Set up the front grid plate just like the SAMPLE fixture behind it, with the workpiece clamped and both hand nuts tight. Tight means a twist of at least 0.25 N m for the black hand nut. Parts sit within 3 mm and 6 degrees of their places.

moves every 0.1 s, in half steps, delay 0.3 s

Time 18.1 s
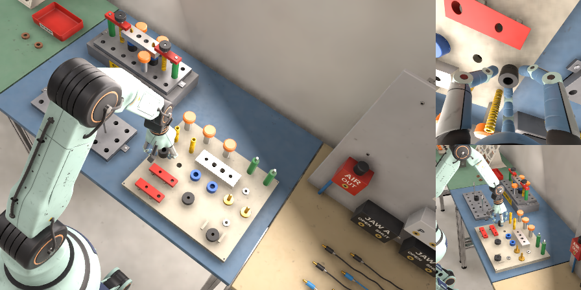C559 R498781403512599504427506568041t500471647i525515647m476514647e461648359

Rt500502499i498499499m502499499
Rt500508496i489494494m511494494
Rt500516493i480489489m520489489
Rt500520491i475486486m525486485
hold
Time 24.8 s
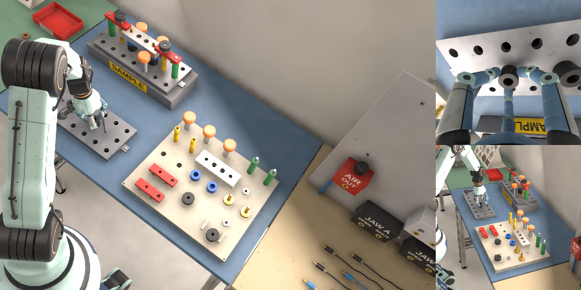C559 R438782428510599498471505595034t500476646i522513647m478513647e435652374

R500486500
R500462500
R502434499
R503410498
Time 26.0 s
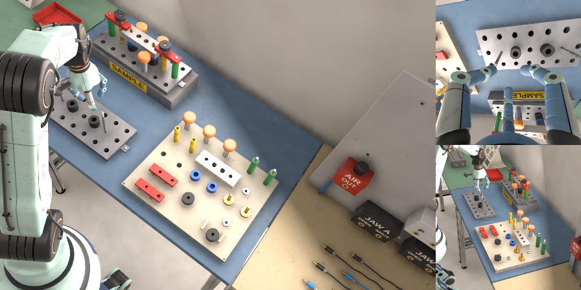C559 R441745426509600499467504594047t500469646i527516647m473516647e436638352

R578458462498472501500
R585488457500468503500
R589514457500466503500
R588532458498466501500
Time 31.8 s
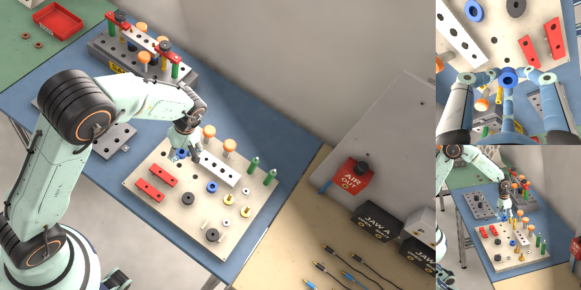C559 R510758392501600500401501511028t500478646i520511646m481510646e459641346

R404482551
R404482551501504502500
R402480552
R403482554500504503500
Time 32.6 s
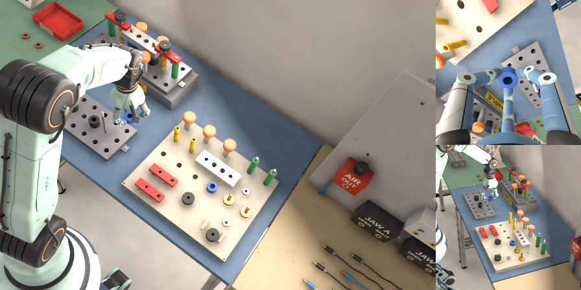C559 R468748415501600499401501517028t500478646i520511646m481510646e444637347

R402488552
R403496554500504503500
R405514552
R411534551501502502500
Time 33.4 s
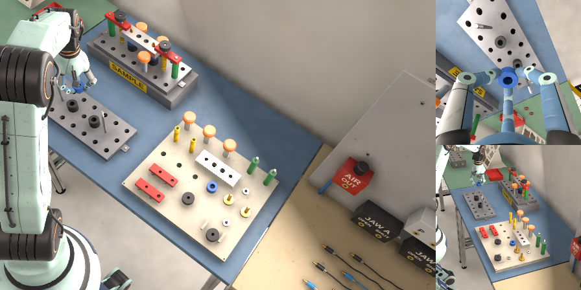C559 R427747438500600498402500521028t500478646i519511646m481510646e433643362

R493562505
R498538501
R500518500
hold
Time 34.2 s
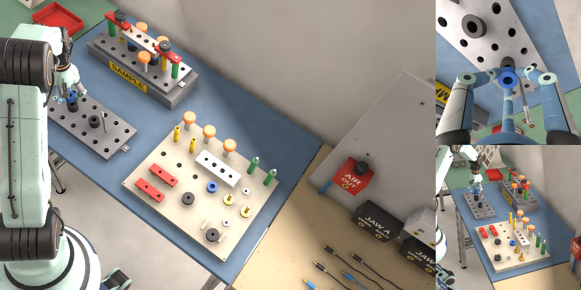C559 R417770443500600498403500522028t500478646i519511646m481510646e428653376

R500514500
R500520500
R500520500
R500514500
R500514500
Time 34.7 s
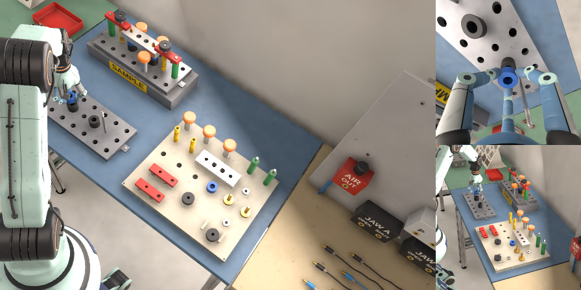C559 R417771442500600499403500522028t500478646i519511646m481510646e428653376

R500516500
R500514500
R500508500
hold
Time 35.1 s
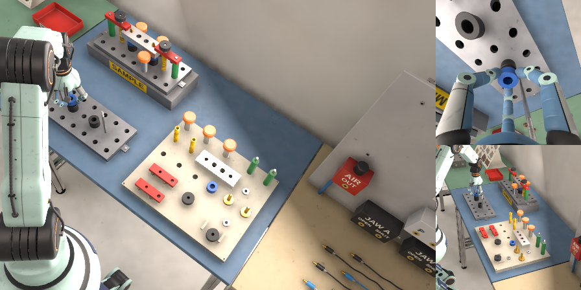C559 R417775443500600499403500522028t500478646i519511646m481510646e428655378

hold
R500502500499500498500t500509496i488493494m512493494
Rt500499500i499500500m501500500
Rt500498500i502501500m498501500
Rt500496500i503502500m497502500
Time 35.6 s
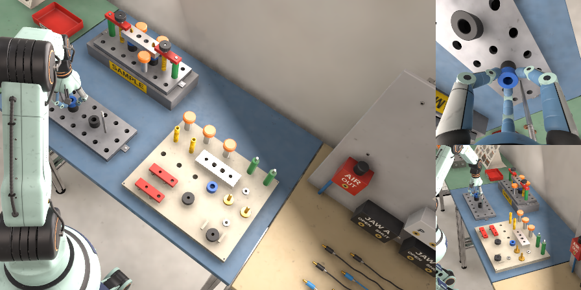C559 R417777443500600499403500522028t500478646i519511646m481510646e428656379

Rt500493500i506504500m493504500
Rt500493500i506504500m493504500
Rt500496500i504502500m495503500
hold
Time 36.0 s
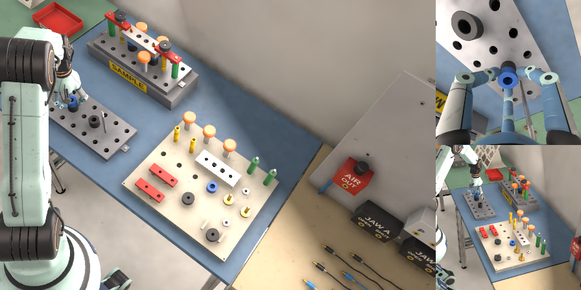C559 R417777442501600499403501522033t500475646i521512646m479512647e428656379

R500488500
R502464499
R507438495
R516416488
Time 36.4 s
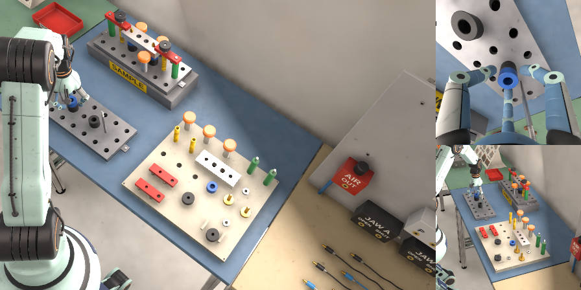C559 R417777442501600499403501522047t500468646i527516646m473516647e428656379

R532410483t500500501
R549418473500498500500
R565432464
R577448456500498500500
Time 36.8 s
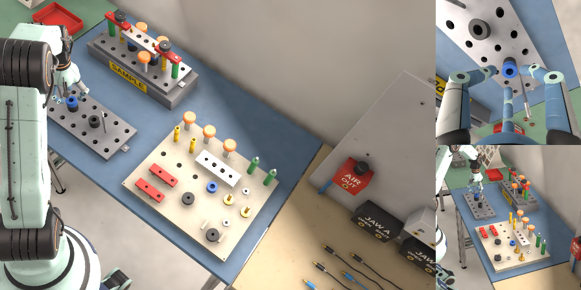C559 R419764441501600499403501522047t500468646i527515646m472516647e429650372

R586466452498496501500
R592482450
R590494451499498498500
R592500450
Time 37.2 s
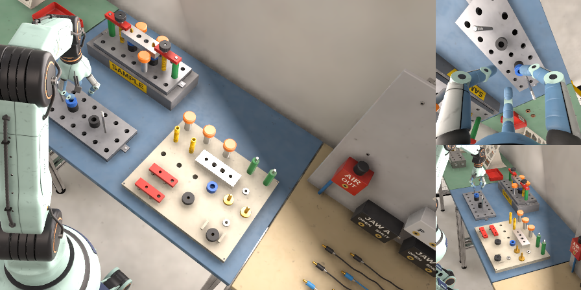C559 R432749434501600500402501521047t500468647i527515646m472516647e435642359

R594502449499496498500
R594504449
R592504450499498498500
R592504450499498498500
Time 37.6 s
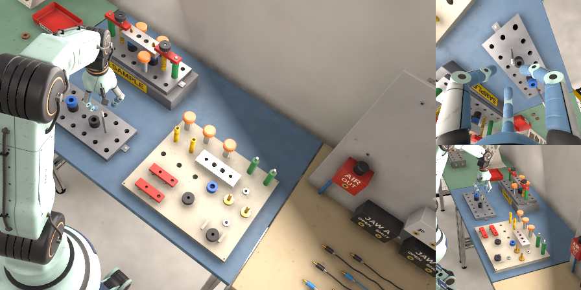C559 R450747424500600500402500519047t500468647i527515646m472516647e440638350

R590504451499496498500
R592504450
R594504449502498499500
R594504449502498499500
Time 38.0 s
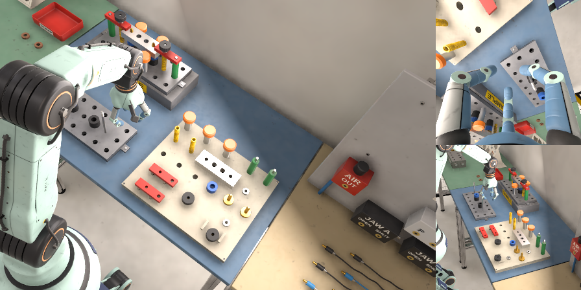C559 R473748411500600499401500517047t500468647i527515646m472516647e444636345

R592504450499496498500
R595504450
R590504451499498498500
R592506450499498498500
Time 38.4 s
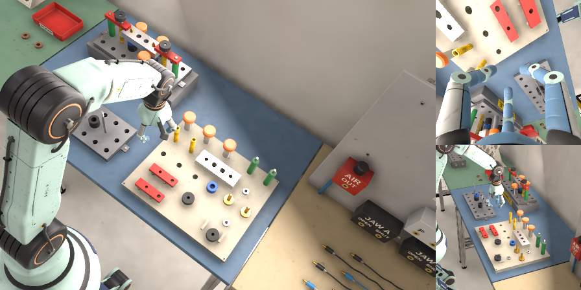C559 R493748400499600501401499515047t500468647i527515646m472516647e449636342

R590512451499496498500
R591522453
R585536454499498498500
R579552456
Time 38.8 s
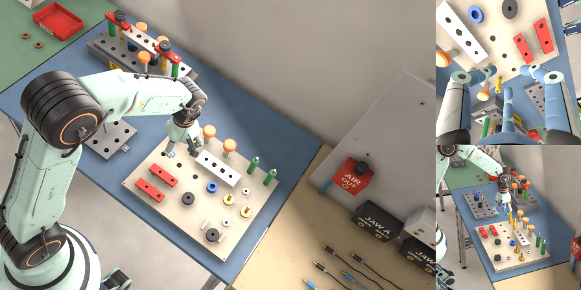C559 R513749389499600500401499513047t500468647i527515646m472516647e457639342

R566568466500498497500
R552584473
R535584483
R520580491
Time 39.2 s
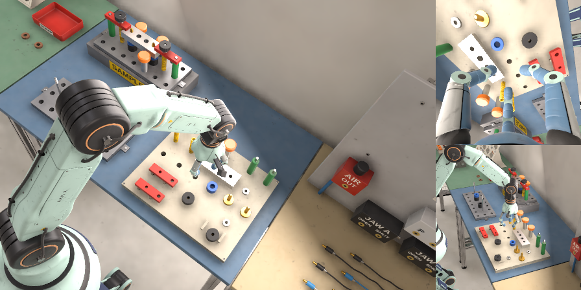C559 R531757379499600500401499511047t500468647i527515646m472516647e469644343

R509566496
R502548499500500500500
R500534500
R500524500
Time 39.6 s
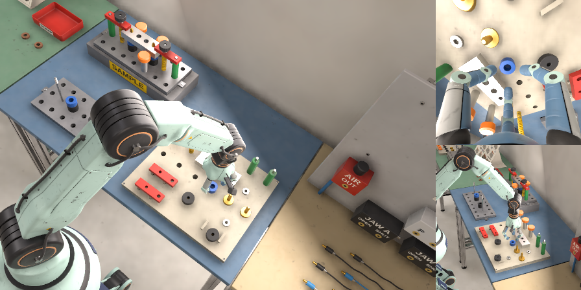C559 R540774374500600500400500510047t500468647i527515646m472516647e481653346

R498514501
hold
hold
hold
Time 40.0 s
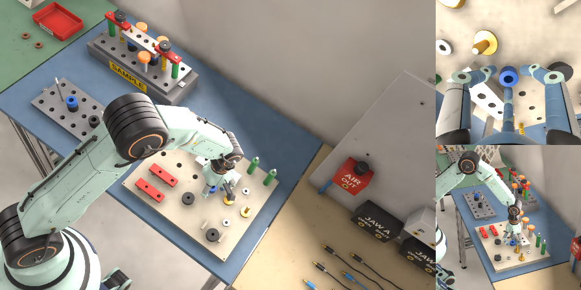C559 R540782374500600500400500510047t500468647i527515646m472516647e485657348

Rt500506500i496498500m504498500
hold
Rt500506500i496498500m504498500
Rt500506500i496498500m504498500
Rt500506500i496498500m504498500
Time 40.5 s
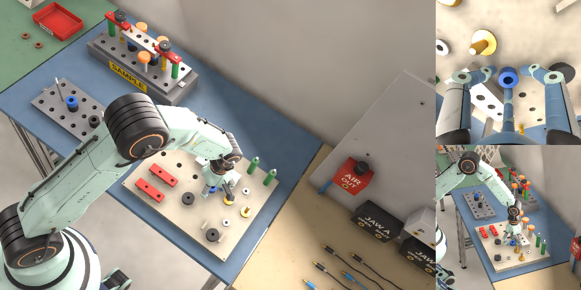C559 R540783374500600500400500510047t500469647i527515646m472516646e485657348

Rt500506499i496498500m504498500
Rt500501499i501500500m504498500
Rt500505498i496497498m504497498
Rt500512495i486492494m513492494
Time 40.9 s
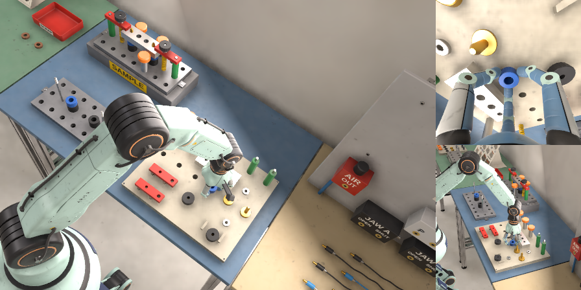C559 R540783374500600500400500510033t500477647i522513647m478513647e485657348

Rt500516493i481489491m517490491
hold
R500500500i483490492
R500498500
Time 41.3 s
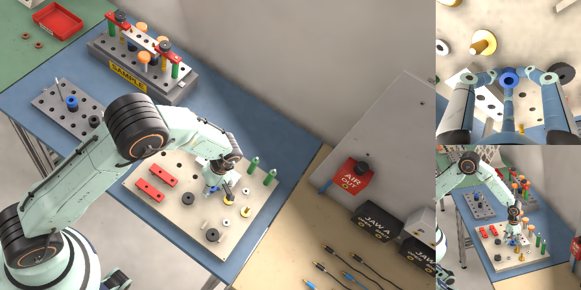C559 R540783374500600500400500510029t500479647i521512646m480512646e485657348

R500492500
R500484500
R500476500
R500474500
R500478500
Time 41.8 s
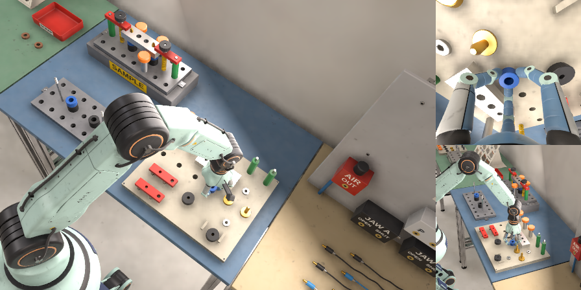C559 R540783374500600500400500510029t500480646i520512646m480512646e485657348

R500486500t500516493i481489490m519489490
Rt500514494i484491492m517490491
hold
hold
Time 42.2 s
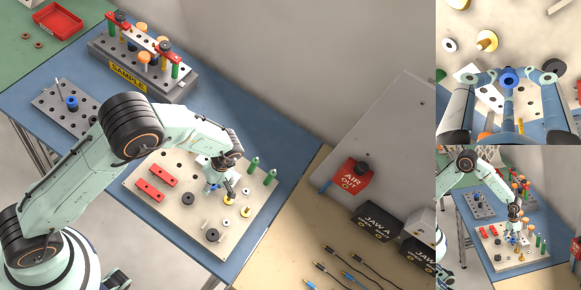C559 R540778374500600500400500510029t500480646i520512646m480512646e483655347

R491478504500498500500
R476456512500496500500
R453444523500492500500
R432446536500486500500
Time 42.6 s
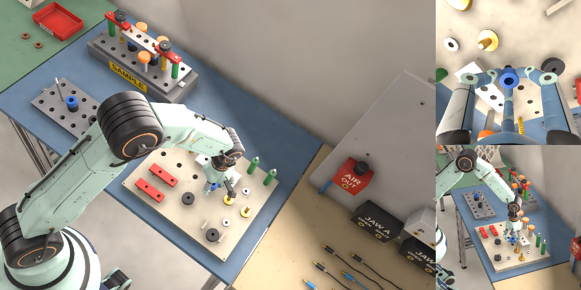C559 R540777374500600500400500510029t500480646i520512646m480512646e482654347

R418448543500484500500t500515494i482489491m518489491
R415454545498484501500t500516492i480488489m520488488
R413460547500484503500t500518491i478487487m522486486
R410464546500484503500t500519491i477486487m523486486
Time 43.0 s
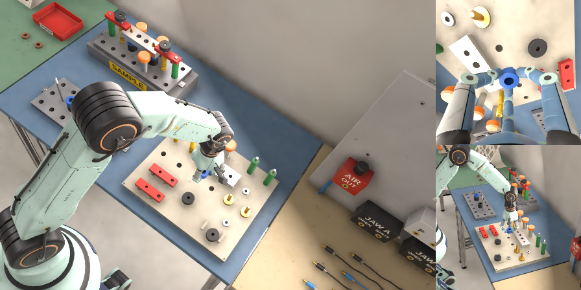C559 R529765380501600500400501502029t500480646i520512646m480512646e473647346

R410466546500484503500i477487487
R409466547501484502500
R410468546501484502500
R411468548500482503500
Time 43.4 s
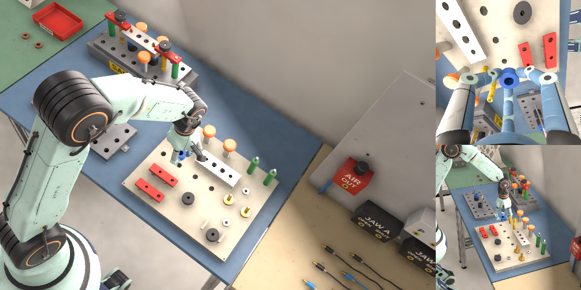C559 R509756390500600500401500490028t500480646i520511646m480512646e459640344

R410468549500482503500
R410468549500484503500
R409468547500484503500
R409468547501482502500
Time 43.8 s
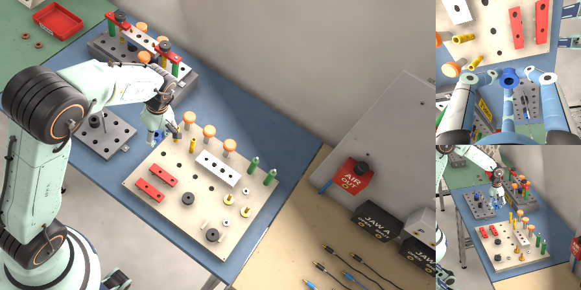C559 R490749401500600499403500477028t500480646i520512646m480512646e450637343

R410468549501484502500
R408472550500484503500
R406486551500482503500
R408504550501482504500
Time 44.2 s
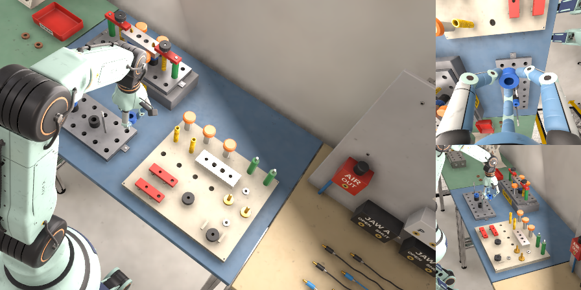C559 R473743410500600499406500467028t500480646i520512646m480512646e443635342

R417530546501484504500
R424556541501486502500
R446578531501490502500
R463592521501494502500
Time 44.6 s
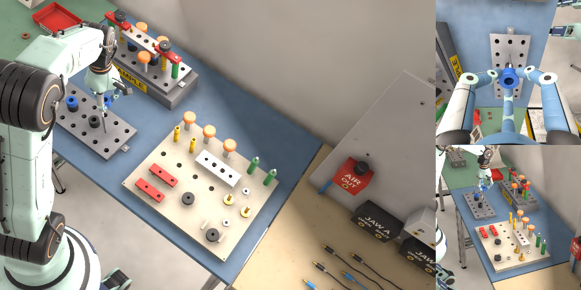C559 R450741422499600499412498453028t500480646i520512646m480512646e439636345

R479592512501496502500
R490578507
R497558502
R500538500
